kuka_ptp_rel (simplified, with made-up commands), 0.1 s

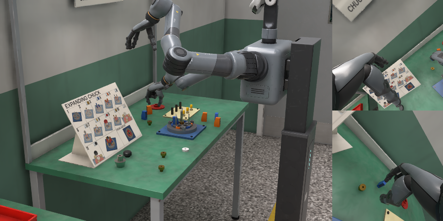R joints 61 41 -75 94 24 -71 74, 668 -81 118, 14 -18 -97, 99 3 13, 23, tips 17 19 123, 26 73 125, 6 44 74, -13 40 66. L joints 75 69 -37 113 74 -97 56, 578 184 467, 0 0 -100, -100 0 0, 96, tips 17 13 122, 29 -106 123, 6 -107 125, -18 -107 121. Torso joints 697. Base. Camera -458 1934 813, 44 -84 -31, -89 -46 0

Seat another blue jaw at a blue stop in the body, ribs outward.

R: PTP_REL {A1 1.50, A2 -4.20, A3 -2.42, A4 -6.52, A5 -2.96, A6 -2.95, A7 1.35}
R: GRIP(23.2)
L: PTP_REL {A1 0.01, A2 -0.05, A3 -0.05, A4 -0.07, A5 -0.04, A6 0.02, A7 -0.03}
